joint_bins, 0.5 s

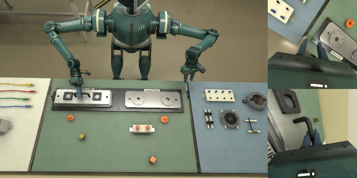R joints 66 84 -77 124 -148 31 -25, 520 -317 110, 87 21 -45, 46 0 89, 13. L joints 71 79 -51 123 -100 100 62, 406 376 157, 31 13 -94, 38 -92 0, 34. Torso joints 339. Base. Camera 928 2 1099, -43 2 -90, -1 100 3

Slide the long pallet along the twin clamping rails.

138 131 134 133 151 136 112 1 128 130 128 129 129 127 128 80 128 128 128 128
